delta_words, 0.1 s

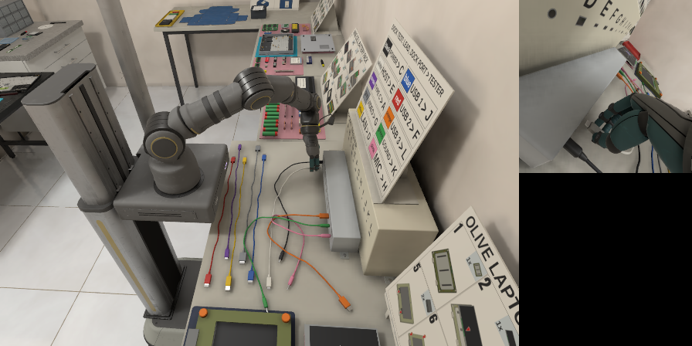R 152 728 827, 5 100 -1, -9 -1 -100, 7, tips 13 29 104, 21 48 105, 4 49 105. Base. Camera 776, -4 67 74, 100 5 0

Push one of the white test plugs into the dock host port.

R right 2 down 3 tipaway 0 close 7t503520492i497488495m500490495 B500500500
